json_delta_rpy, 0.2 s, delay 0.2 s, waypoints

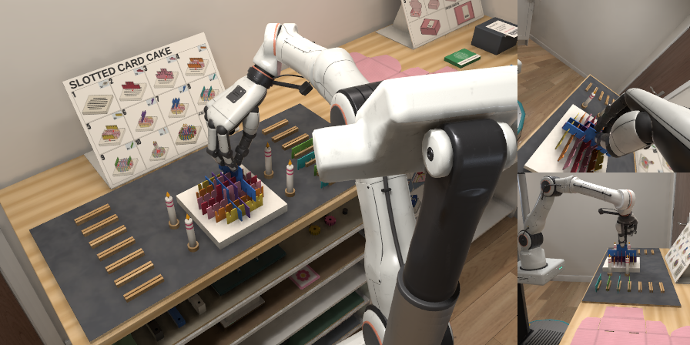R 621 34 149, -1 11 -99, -10 99 11, 0, tips 22 57 176, 35 74 178, 10 74 177, -14 61 80, -31 59 73. Base. Camera -227 401 914, 67 -34 -66, -49 -87 -4

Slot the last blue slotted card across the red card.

{"arm": {"position": {"x": 0.4, "y": -0.1, "z": -23.9}, "rotation": {"roll": 0.3, "pitch": 0.0, "yaw": 0.7}, "thumb": {"thumb_x": 3.1, "thumb_y": 27.6, "thumb_z": -12.2}, "index": {"index_x": -4.1, "index_y": -13.7, "index_z": -5.9}, "middle": {"middle_x": -2.3, "middle_y": -14.7, "middle_z": -7.9}, "ring": {"ring_x": -0.2, "ring_y": 0.4, "ring_z": -0.4}, "little": {"little_x": 0.9, "little_y": -0.9, "little_z": 0.7}}, "base": {"forward": 0.1, "left": 0.3, "turn_left": 0.0}}
